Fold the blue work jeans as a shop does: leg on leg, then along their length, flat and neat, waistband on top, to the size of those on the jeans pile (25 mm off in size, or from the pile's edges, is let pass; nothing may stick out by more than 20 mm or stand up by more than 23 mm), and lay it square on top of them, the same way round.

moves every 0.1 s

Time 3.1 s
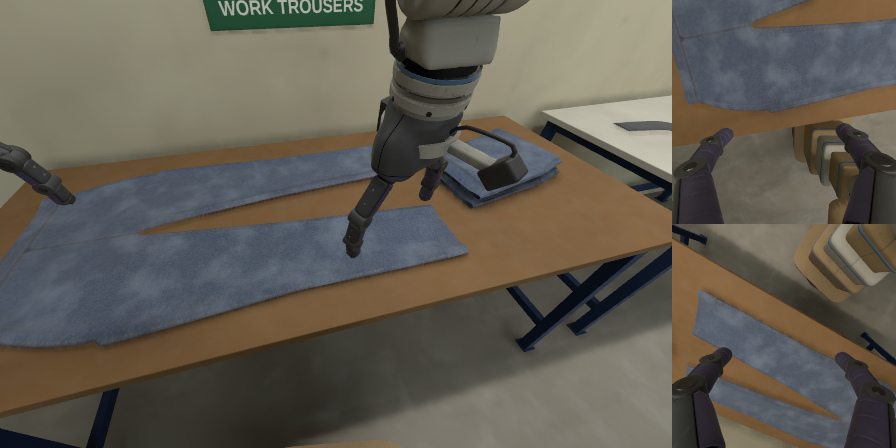C545 R521560307499599517425510434114t500434646i500565646e573482269 L411550303498599517599500513113t500566646i500435647e395486239 E496544

R518501512505486497500t500501500i500498500e509497496 L492503508505499500500
R518500513504485497500t500504501i500492502 L492502508505498501500t500496501i500507501
R518500512504485496500t500515502i500476502 L492502508504498501500t500484502i500525502
R519501513505485496500t500505501i500492501e511503503 L492503509504499501500t500495501i500508501
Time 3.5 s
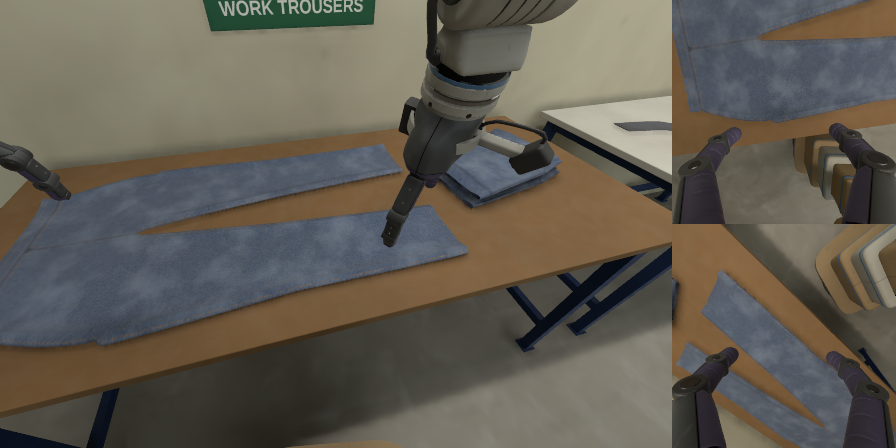C545 R529561314500597524445520419089t500445648i500550648e577481268 L407552308497597523599500516088t500555648i500450648e392488239 E496544

R519501513505485496500t500516501i500476500e513505505 L492503509505499501500t500484501i500524500
R519501513504485496500t500495498i500510498e513506507 L492502509505499501500t500505498i500490498
R519501513504485495500t500495498i500510498e513506508 L492502509504498501500t500505498i500490498
R518501513505485495500e511506506 L492503509504498501500e492508506
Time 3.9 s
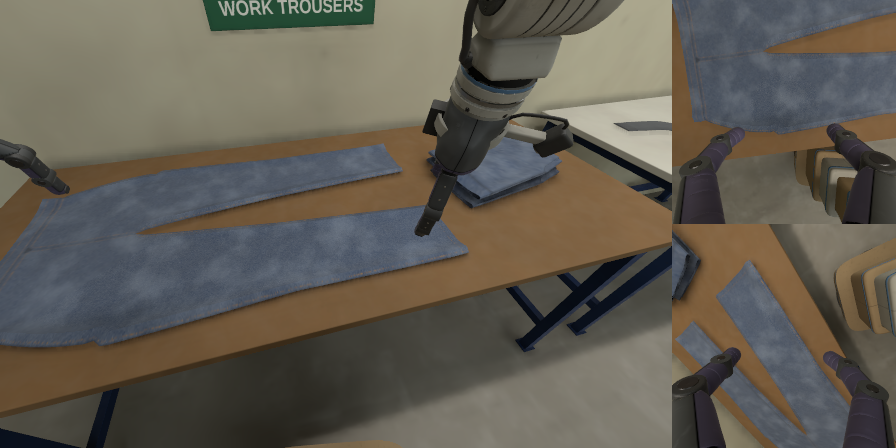C545 R537562320499595530467528410095t500443646i500554647e584483271 L403554312495596529598500518094t500557646i500446647e389490240 E496544

R519501514505485494500t500500499i500504499 L491503509505499501500t500501500i500496499e489512507
R519500514505485494500 L491503509505499501500t500499500e491511505
R519500514505485494500t500503500i500498500e513508506 L491503509505498501500t500497500i500502500e494508504
R520501513505485494500e514509508 L492503509505498501500
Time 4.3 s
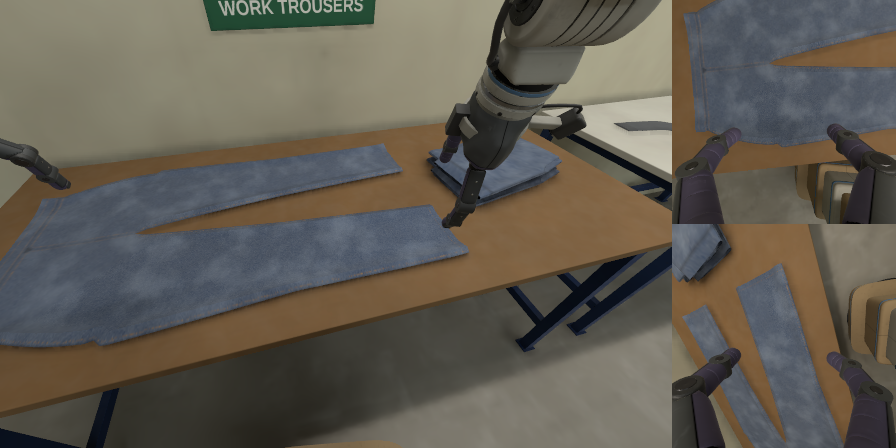C545 R545562327500593536491536407094t500445646i500555647e590485272 L398556317493593536598500520094t500555646i500445647e385495241 E496544

R520502514504485493500t500502500i500499500 L492502509505499501500t500499500i500501500
R519501514504485493500t500504501i500494501 L491502509504499501500t500496500i500507500
R519500514505485493500t500516501i500477500e513509505 L491503509504498501500t500483500i500526499e494510506
R519500513505485493500t500504500i500492500e514511506 L492503509504498502500t500498500i500504500e493512506
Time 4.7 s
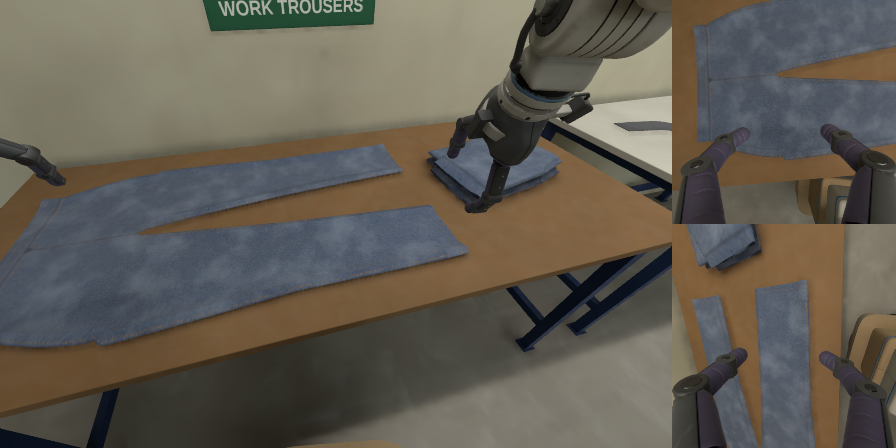C545 R553563334501591542516542410071t500455647i500542647e596488273 L394558321491591541598499522069t500545646i500460647e382498242 E496544

R519502513504486492500t500516499i500475497 L492503509505499502500t500487499i500518498
R519501514504486492500t500495499i500509499 L491502509505499501500t500505500i500490500
R519500514505486492500t500497500i500508500 L491503508505498501500t500502500i500493500
R519501513505486491500t500492500i500513500 L492503509504498501500t500506500i500490500
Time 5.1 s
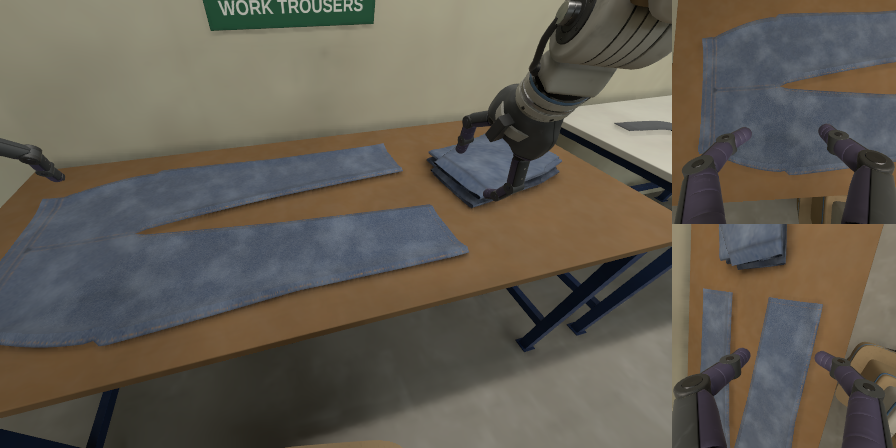C545 R560564340501588547537543418071t500455646i500542647e601491274 L390559325489588546597500524073t500546646i500456647e380502243 E496544

R519501513504486491500t500499500i500503500e512510505 L491503509504499501500t500500499i500498500
R518501513504487492500i500501500e512512506 L491502509505499501500t500499500e494510504
R518501513504487491500t500501500i500499500e512511504 L492503508505498501500i500501500e493513506
R518501513504487491500t500503500i500495500e510510503 L492503508504498502500t500496500i500505500e495512506
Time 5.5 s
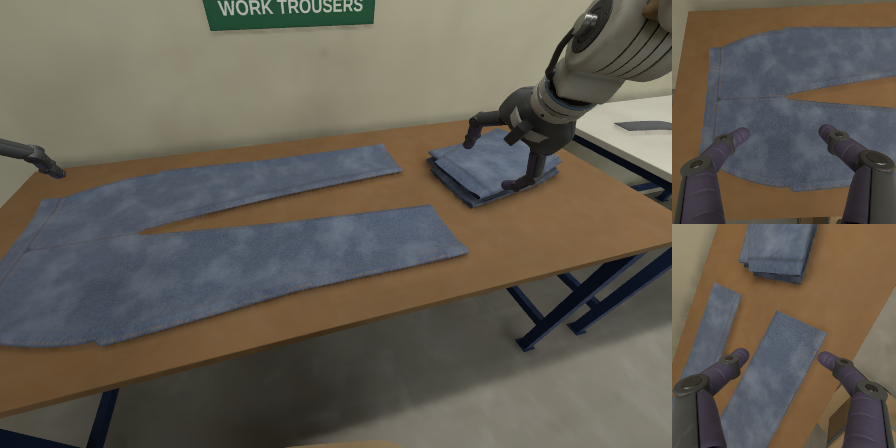C545 R568565347503584553561541432075t500454646i500545647e606495275 L385561330486584552596500526075t500546646i500454647e377506244 E496544

R517501512504488491500t500510500i500485499e510510503 L492502508504499502500t500488499i500517498
R517501512504488491500t500506500i500491500e509509503 L492502508504499501500t500494500i500509500
R517500512504488491500t500501500i500502500e509510503 L492502508504499501500t500501500i500498500
R517500512503489491500t500497500e509510503 L492503508504499501500
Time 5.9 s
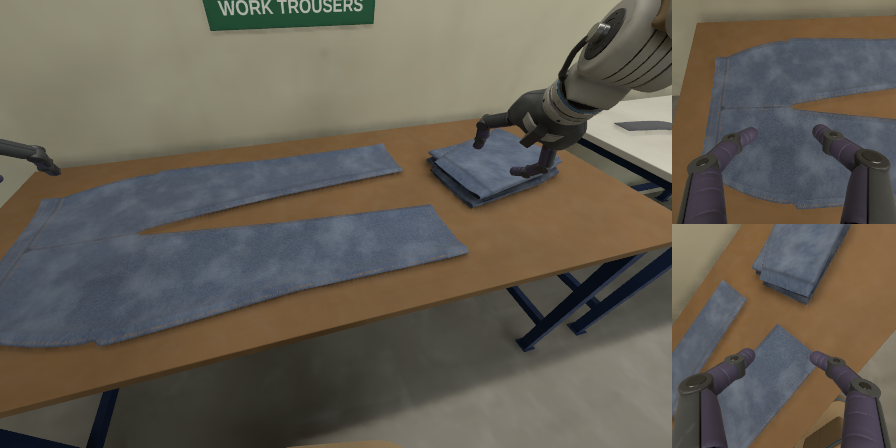C545 R576565354504581558577535447062t500459646i500538647e611499275 L381563335484581556596500528062t500541646i500462647e376509245 E496544

R517501512503489491500t500501500i500503500e509511503 L492503508504498501500t500501500i500497500
R516501512504489491500t500501500i500501500e509512504 L493502507504498501500i500499500e497509504
R516501511504489490500i500499500e509514504 L493502507504499501500i500501500e496511504
R515500511503490490500t500503500i500495500e508512504 L493502507504499502500t500497500i500505500e497509504
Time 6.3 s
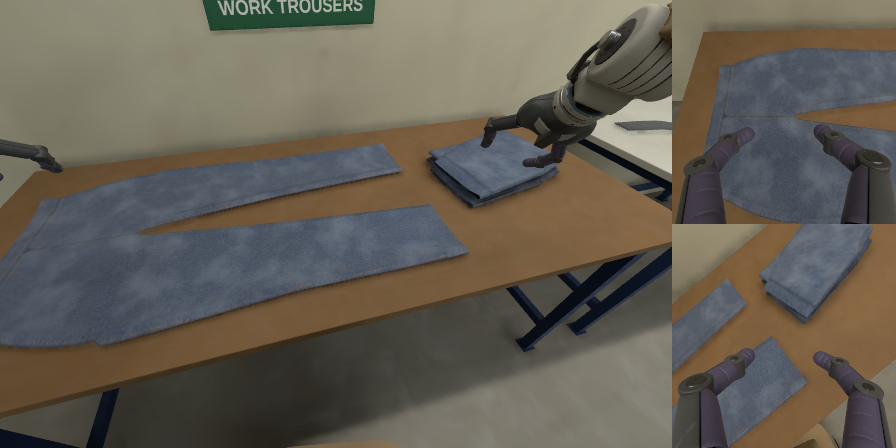C545 R583566359505578563589525462064t500460646i500540647e615504276 L377564339481578560595500530064t500541646i500460647e374512245 E496544

R515500511503490491500t500501500i500499500e506508502 L493502507504499502500t500491499i500514498e498508504
R515500510503490491500t500504499i500495499e506508501 L493502507504499501500t500494499i500509499e498507504
R514500510503491491500t500501500i500499500e507511502 L493502507503499501500t500500501i500498500
R514501509503492491500t500503500i500495500e506511503 L493501506503499501500t500503501i500494501
